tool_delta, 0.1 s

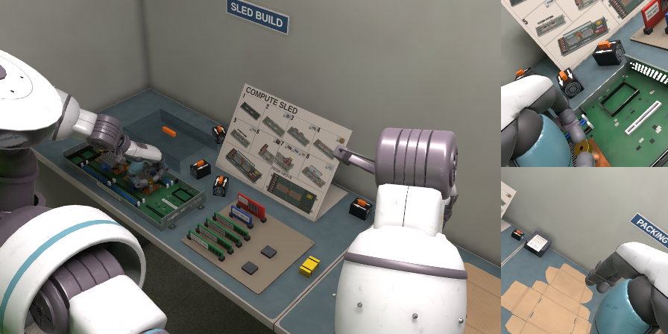R 266 601 614, 0 100 0, 67 0 75, 119, tips 21 -14 152, 30 130 154, 6 130 155. L -293 1095 1351, -1 100 0, -81 0 -58, 5, tips 27 -39 133, 27 -75 135, 9 -54 82. Base. Camera 1133, 1 60 80, 100 -2 0

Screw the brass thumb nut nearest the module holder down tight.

R500500500t500500500i500500500 L501499500500500519495t499485493i503517491m500499497 B500500500
